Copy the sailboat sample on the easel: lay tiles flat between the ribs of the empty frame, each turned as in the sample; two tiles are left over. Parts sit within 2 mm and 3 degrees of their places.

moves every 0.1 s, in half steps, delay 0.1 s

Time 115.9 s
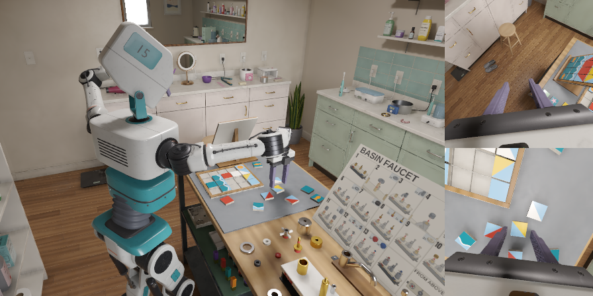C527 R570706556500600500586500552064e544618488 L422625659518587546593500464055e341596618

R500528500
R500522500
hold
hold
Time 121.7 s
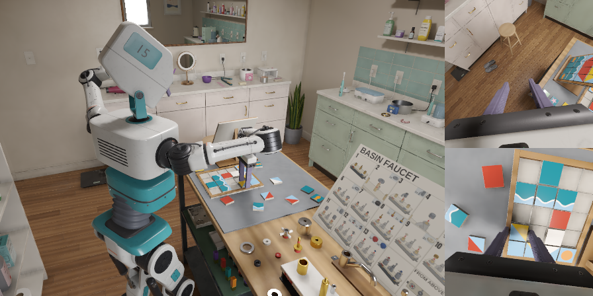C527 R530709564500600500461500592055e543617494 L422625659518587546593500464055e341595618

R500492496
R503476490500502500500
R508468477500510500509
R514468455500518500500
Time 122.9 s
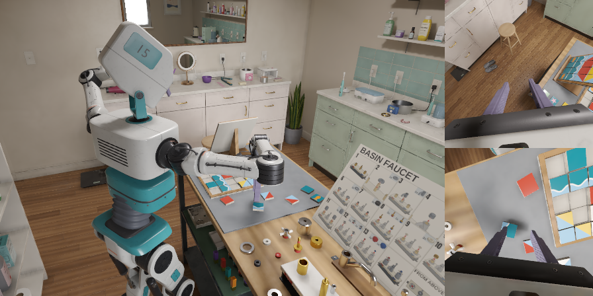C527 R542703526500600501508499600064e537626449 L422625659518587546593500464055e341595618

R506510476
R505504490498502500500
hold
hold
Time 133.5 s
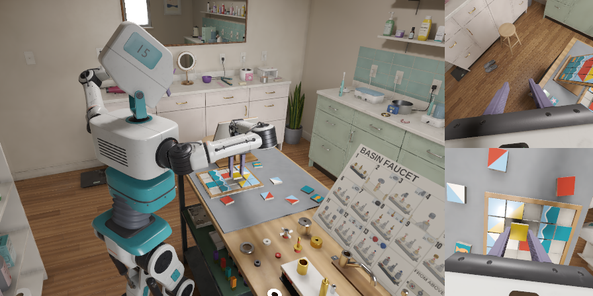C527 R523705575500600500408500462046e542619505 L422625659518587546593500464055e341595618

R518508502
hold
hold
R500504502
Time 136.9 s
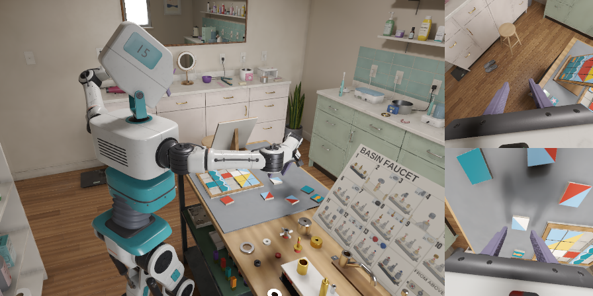C527 R570704577485591539406500465064e545631485 L422625659518587546593500464055e341595618

R500526500e500502504
R500528500
R498522500
R500512500
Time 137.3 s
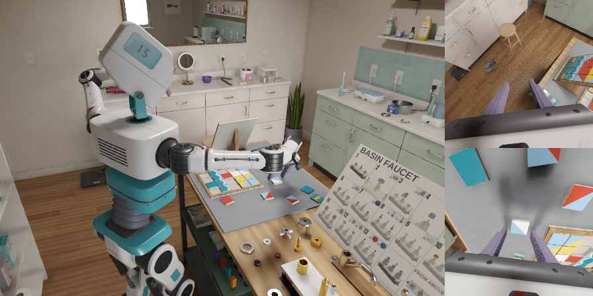C527 R570709577485591539406500465064e545632485 L422625659518587546593500464055e341595618

hold
hold
R498500500500500500475
hold
hold
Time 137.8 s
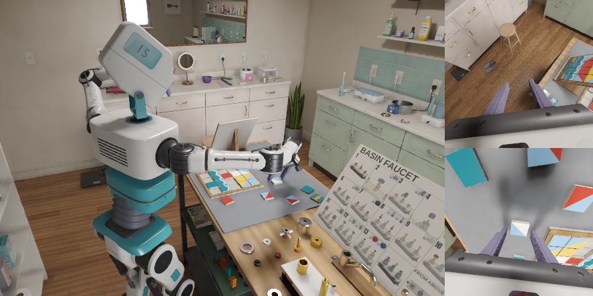C527 R570710577485591539406500465064e545632485 L422625659518587546593500464055e341595618

hold
hold
hold
hold
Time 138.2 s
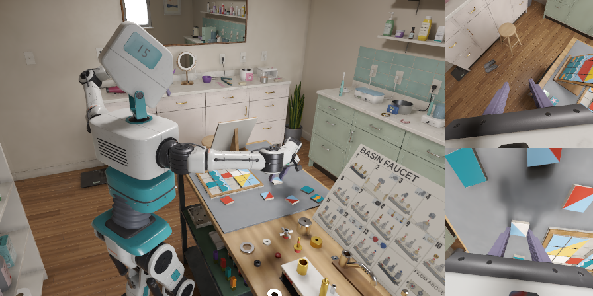C527 R570710577485591539406500465046e545632485 L422625659518587546593500464055e341595618

hold
R496482504500500500490
R485464507
R464458517
R443466525500498500500
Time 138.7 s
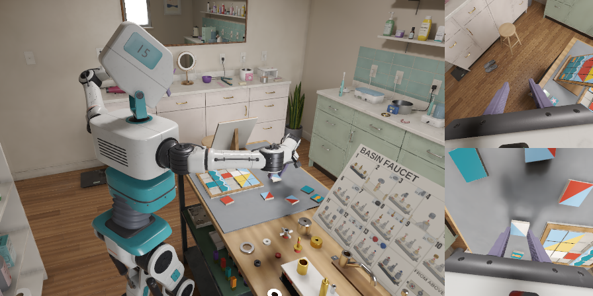C527 R566704578485591540406500465046e545630484 L422625659518587546593500464055e341595618

R420476535
R401484543500498500500
R391492548e498484524
R387498549500496502500e497482536
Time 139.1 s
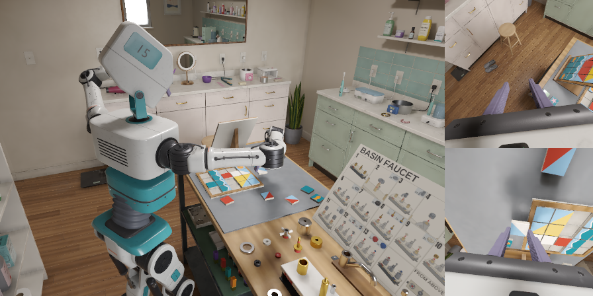C527 R546700587486591539407501464046e545626488 L422625659518587546593500464055e341596617

R389504548
R395510546
R410516540502498500500
R427518531
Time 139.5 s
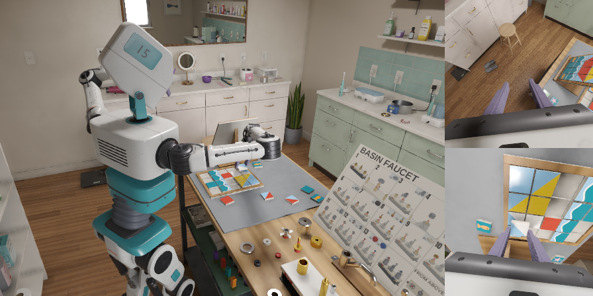C527 R523702597484591539407500462046e544625498 L422625659518587546593500464055e341596617

R448518521500498502500
R469516513
R485508507
hold
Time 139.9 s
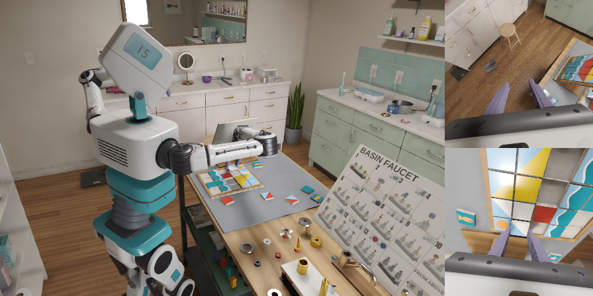C527 R514705601483591538408499461046e543626504 L422625659518587546593500464055e341596617

hold
hold
R502504500
R502508502
R500510502
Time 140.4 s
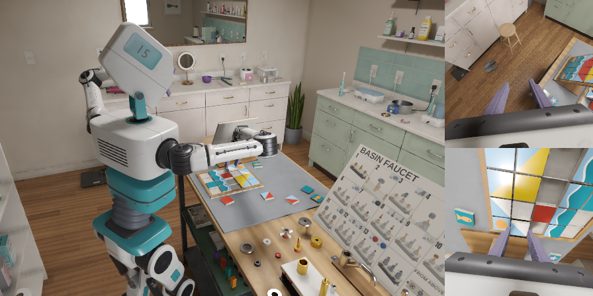C527 R515706601483591539408499461046e542626504 L422625659518587546593500464055e341596617

R500508500
hold
hold
R500500498
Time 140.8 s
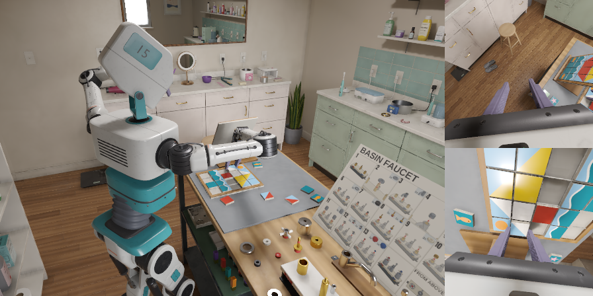C527 R515706601483590539408500461046e543627504 L422625659518587546593500464055e341596617

R500498496
hold
hold
R500502500
R500504502
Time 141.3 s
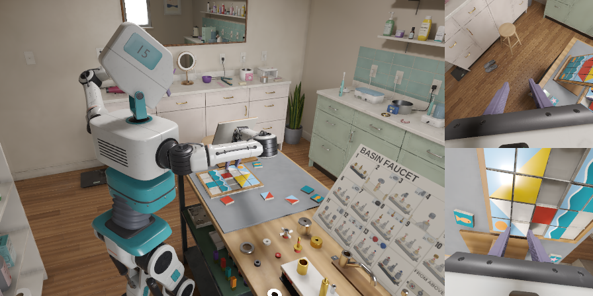C527 R515706601483591539408499461046e543627504 L422625659518587546593500464055e341596617

R500504500
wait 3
R500502500500500500510
R500502500500500500509
hold
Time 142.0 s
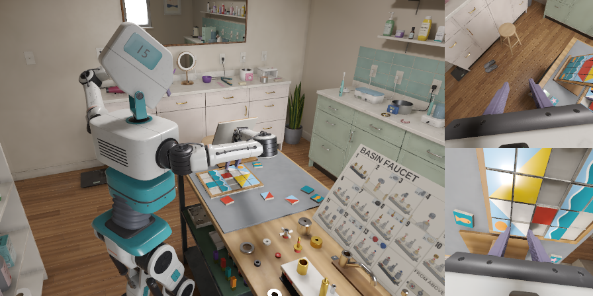C527 R515707601483591539408500461046e543627504 L422625659518587546593500464055e341596617

hold
R502498500
R506488503
R513474507500502500509
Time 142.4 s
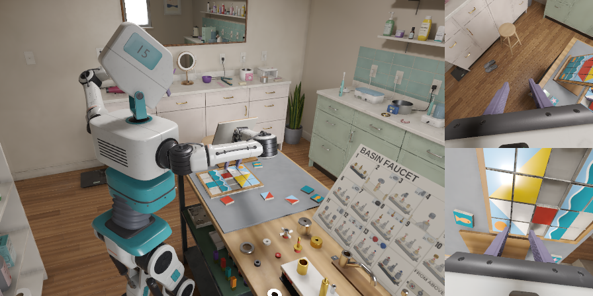C527 R515707601483591539408500461055e543626504 L422625659518587546593500464055e341596617

R529470515500506500500
R548474521500508500500
R567482531500510500500
R581490538500512500500e492496525
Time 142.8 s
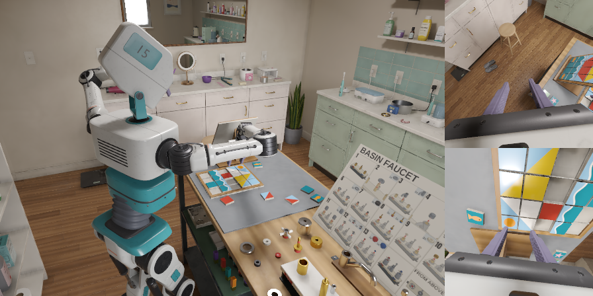C527 R523701604485591539406500466064e542625505 L422625659518587546593500464055e341596617

R587500540500514498500e491506535
R589504539500514498500e489514535
R579512532500512500500
R564516528502510498500
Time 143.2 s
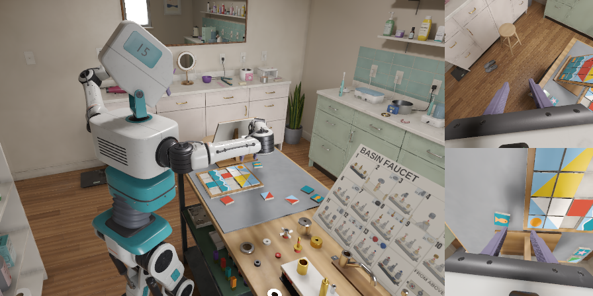C527 R542701613489591540403499475064e539628513 L422625659518587546593500464055e341596618

R544514520502508498500
R527512511
R514506505500502498500
hold
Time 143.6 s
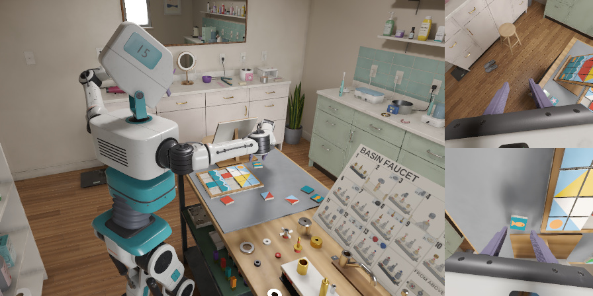C527 R551703617491591541402499479064e538631517 L422625659518587546593500464055e341595618

hold
R500500500
R500504500
R500516500500502500500
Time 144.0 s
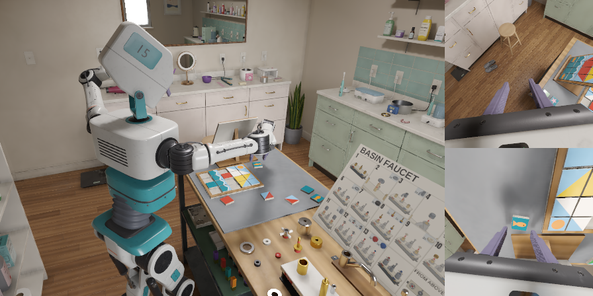C527 R551704617492591541402500480064e538631517 L422625659518587546593500464055e341595618

R500528500
R500528500
R502520502
R500510502
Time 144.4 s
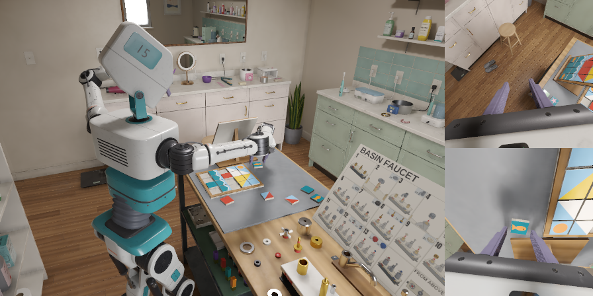C527 R551709617492591541402500481064e537633518 L422625659518587546593500464055e341595618

R498504500
hold
R500500500500500500475
R500500500
hold
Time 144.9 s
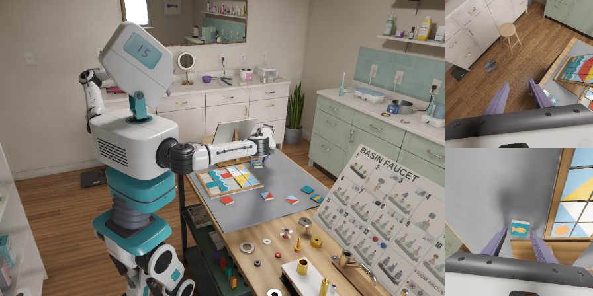C527 R551710617492591541402500481064e537634518 L422625659518587546593500464055e341595618

hold
hold
hold
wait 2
R499482494500502500490
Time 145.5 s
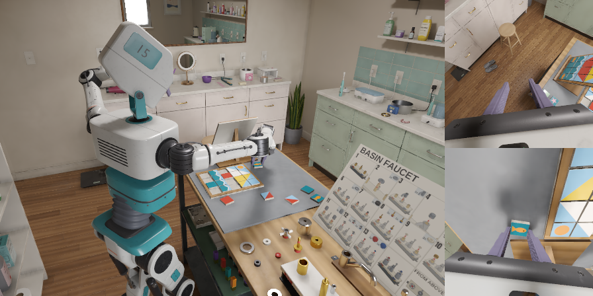C527 R551710617492591541402500481046e537634518 L422625659518587546593500464055e341595618

R496464484500506500500
R488458463500516500500
R475464441500524500500
R463474422500534500500
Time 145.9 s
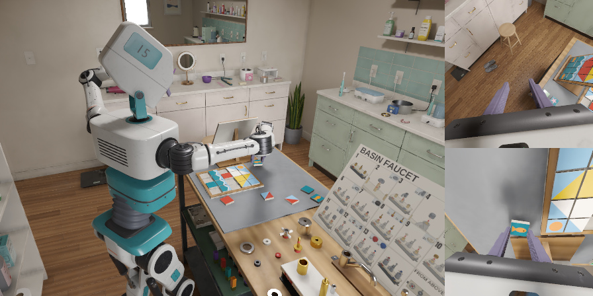C527 R549703611496591542401501489046e542626507 L422625659518587546593500464055e341595618

R450484411500542502500
R434494411500548502500
R424500414498552502500
R417502428498554502500
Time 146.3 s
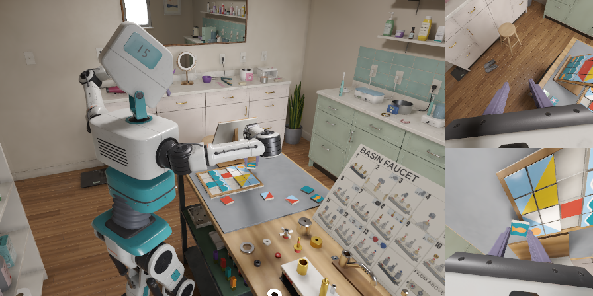C527 R537700592511590542403501523046e544620491 L422625659518587546593500464055e341595618

R407502441498556502500
R396502458498558502500
R384502475498560502500
R380504493498560500500e456492642
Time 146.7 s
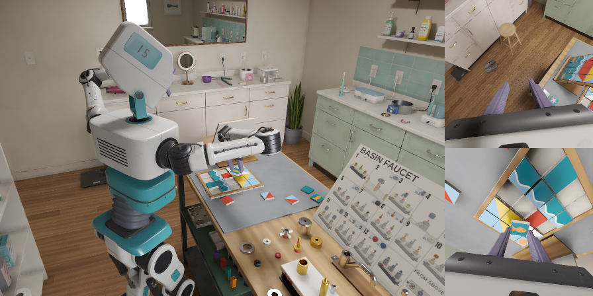C527 R515700580526590534421500562046e541618504 L422625659518587546593500464055e341595618

R383508509498554500500e433500654
R394512520500546500500e425510635
R409518523500538502500e425520607
R432520520500528502500
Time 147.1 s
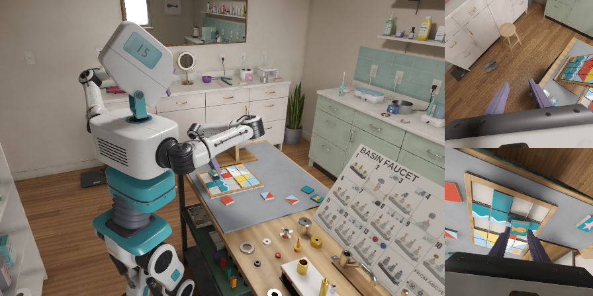C527 R491702582537590521451501587046e526620534 L422625659518587546593500464055e341595618

R456518514502516502500
R477514508502508500500
R492506503
hold
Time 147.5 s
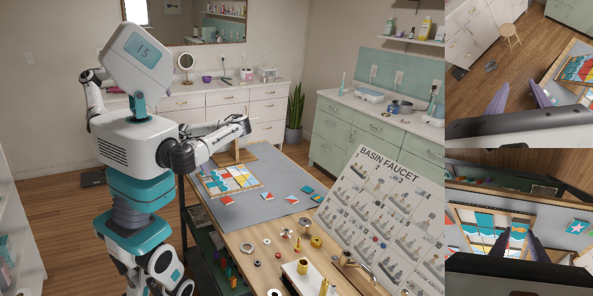C527 R482705585539590516461500592046e520623541 L422625659518587546593500464055e341595618

hold
hold
R500506500
R500512500
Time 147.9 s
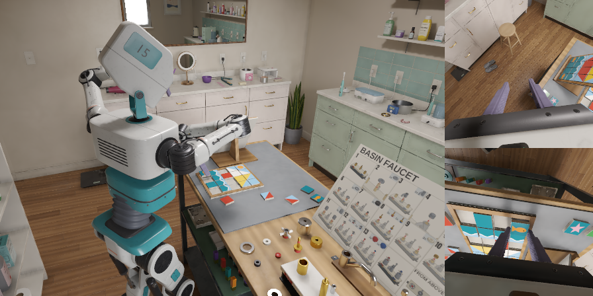C527 R482706585539591517461500592046e520623541 L422625659518587546593500464055e341595618

R500512500
R500510500500500502500
hold
R500502500
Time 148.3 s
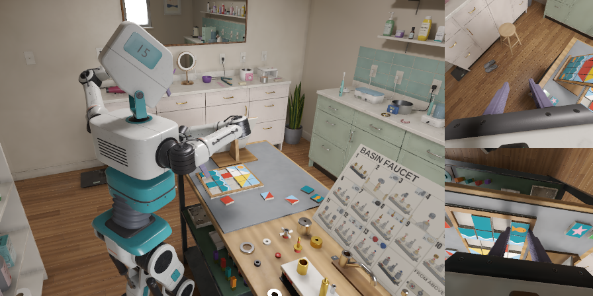C527 R482708585539591516461500592046e520624541 L422625659518587546593500464055e341595618

hold
hold
R500500500500500500510
R500500500500500500509
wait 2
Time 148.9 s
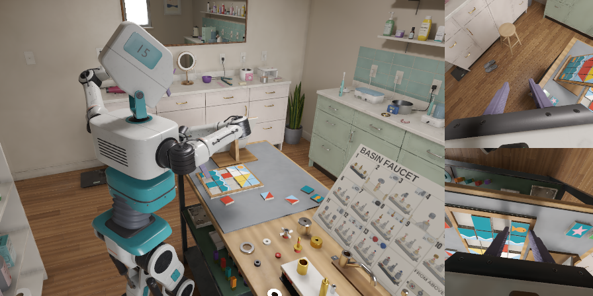C527 R482708585538591516461500592055e520624541 L422625659518587546593500464055e341595618

R502492498500502500500
R508478497500506500500
R523470488498514504509
R543470472497526508500
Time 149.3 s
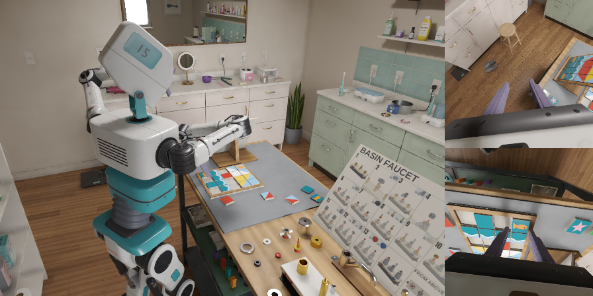C527 R485704584538591514466500594055e522622538 L422625659518587546593500464055e341595618

R564476460497540510500
R581486450497552514500
R594492443498558516500e561498409
R600500437500562516500e558502397
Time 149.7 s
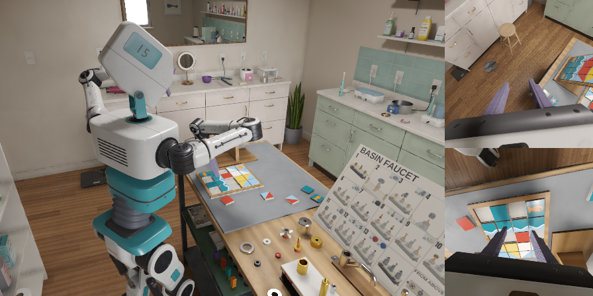C527 R502700573531595499503500600064e534621522 L422625659518587546593500464055e341595618

R603502435502566516500e551510390
R600502437504566516500e541508385
R600502439507566515500
R600500439509566513500
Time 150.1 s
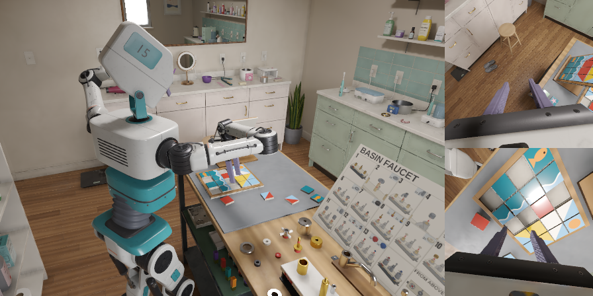C527 R525700559515598491552500585064e544623497 L422625659518587546593500464055e341596618

R598502441509564513500
R596506445511560511500
R589510452511554507500
R574514457510548505500
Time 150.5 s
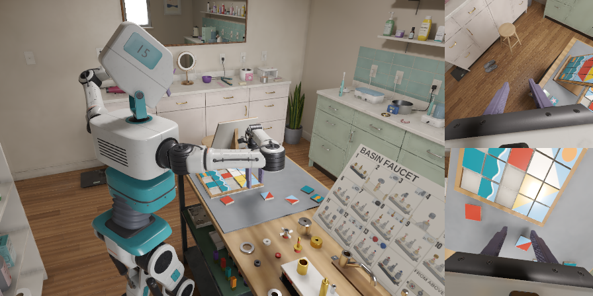C527 R546702547503600496585500553064e545627475 L422625659518587546593500464055e341596618

R557514469508536503500
R538512480506522503500
R521508490504512500500
R508504497
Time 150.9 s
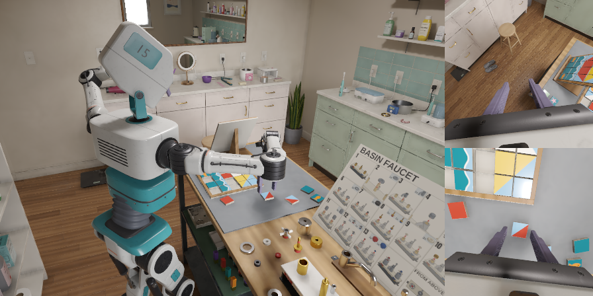C527 R555704542499600500594501535064e544629468 L422625659518587546593500464055e341595618

hold
hold
R498516500498502500500
R498528500
R500528500
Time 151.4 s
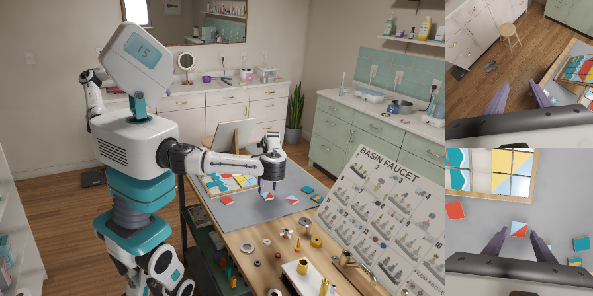C527 R555707542500600500594500534064e544630469 L422625659518587546593500464055e341595618

R500522500
R500512500
hold
hold
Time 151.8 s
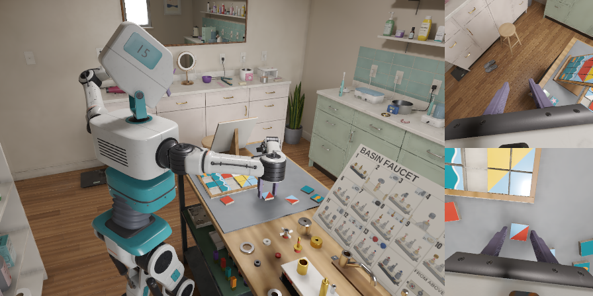C527 R555711542500600499594500534064e544630469 L422625659518587546593500464055e341595618

R500500500500500498475
hold
R500500500500500500500
hold
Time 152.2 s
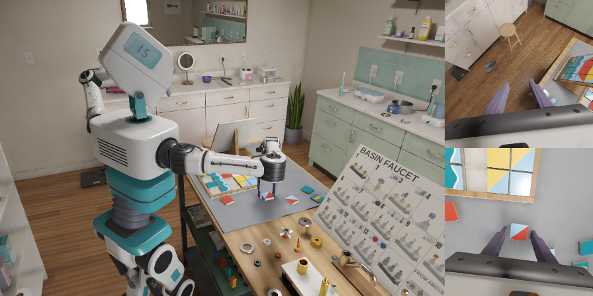C527 R555711542501600500594500534063e544630469 L422625659518587546593500464055e341595618

hold
hold
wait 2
R496480502500494500490
R489462505500486500500e498482500
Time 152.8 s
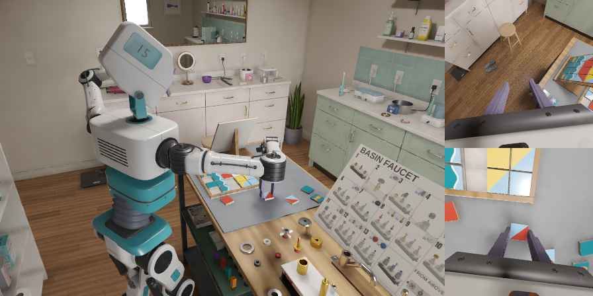C527 R555710542500600499594500534047e544630469 L422625659518587546593500464055e341595618

R477460512500470500500
R460466518500452500500
R447476525500434500500
R437484530500420502500
